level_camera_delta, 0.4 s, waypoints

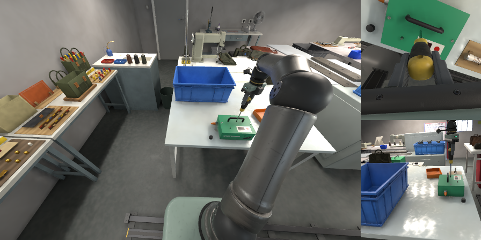R 385 434 562, -1 100 0, 92 0 38, 31. Base. Camera 704, 0 72 69, 100 0 0

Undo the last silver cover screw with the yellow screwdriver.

R558501496500607499491 B500500500
